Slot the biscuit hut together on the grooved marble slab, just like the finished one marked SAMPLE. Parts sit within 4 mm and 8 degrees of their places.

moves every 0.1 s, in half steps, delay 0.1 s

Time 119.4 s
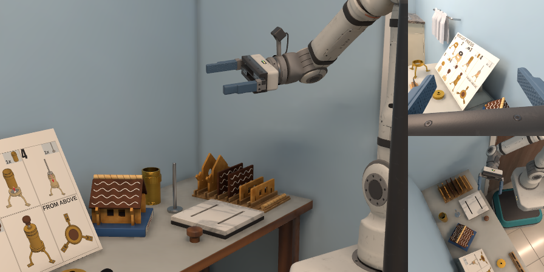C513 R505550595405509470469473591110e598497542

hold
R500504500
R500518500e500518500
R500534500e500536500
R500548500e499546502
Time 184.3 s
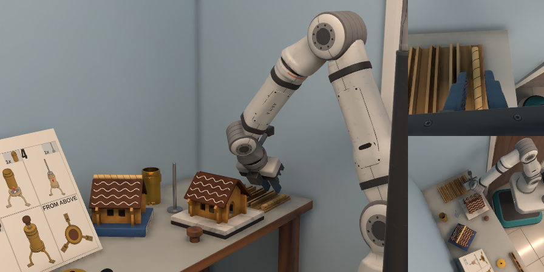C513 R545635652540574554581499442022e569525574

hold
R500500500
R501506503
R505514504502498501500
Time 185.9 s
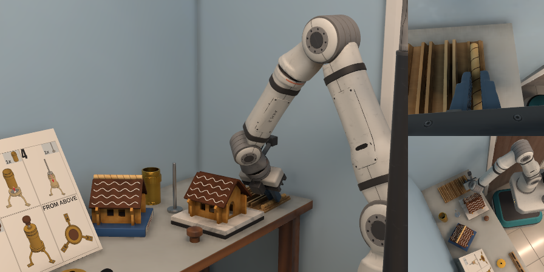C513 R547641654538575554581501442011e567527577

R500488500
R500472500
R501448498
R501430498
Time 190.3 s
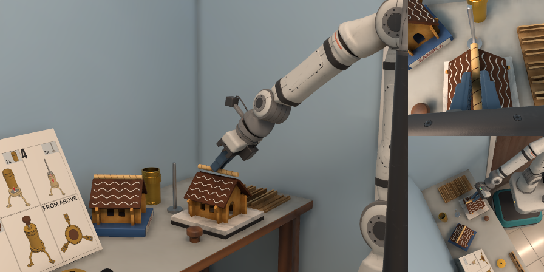C513 R506611622445574540560501580011e596517545

R500508500
R500506500
hold
hold
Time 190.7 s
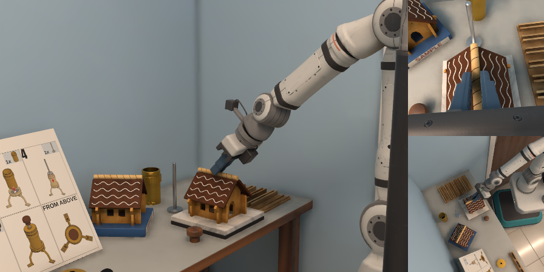C513 R506612622446574541561501579011e595517546

hold
R499498502500500500511
hold
R500500500
hold
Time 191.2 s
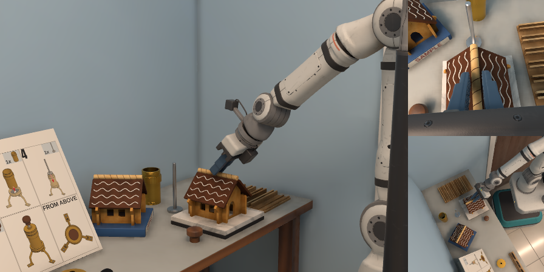C513 R506612622446574541561501579020e595517546

hold
hold
R500492500
R500480500
R503462497500500500537
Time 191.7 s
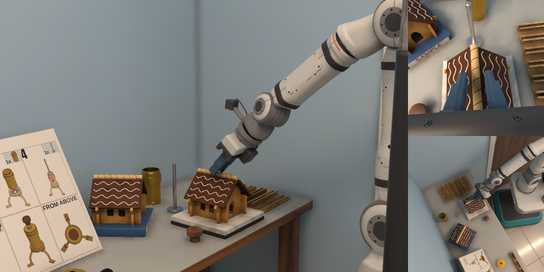C513 R506611622446574541561501579022e595517546

R507442494
R513428491
R522426486
R525434483
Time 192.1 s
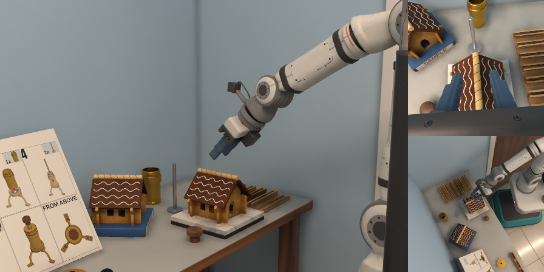C513 R508599620446574541561501579041e601517541

R523446482
R515464487
R507484494
hold
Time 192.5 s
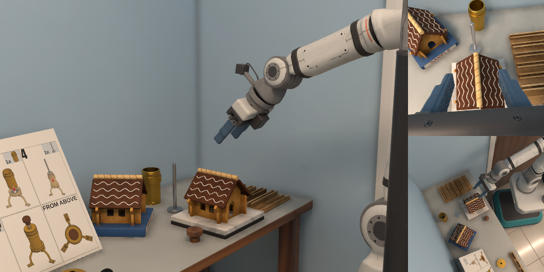C513 R512590617446573541561501579059e609518533

hold
hold
hold
hold
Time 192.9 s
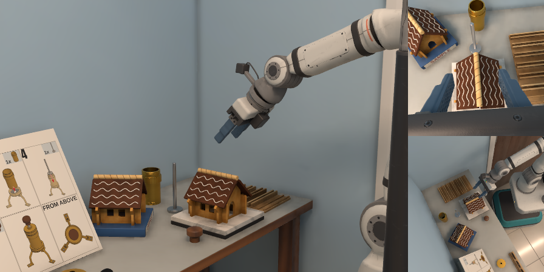C513 R512590617446574541561501579059e609518533

hold
hold
hold
hold
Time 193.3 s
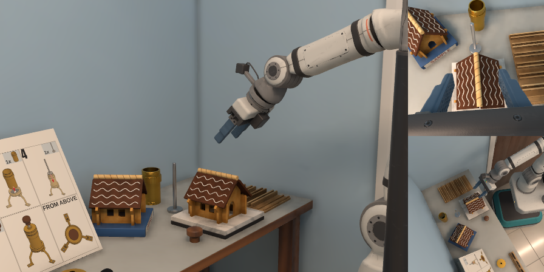C513 R512590617446574541561501579059e609518533

done
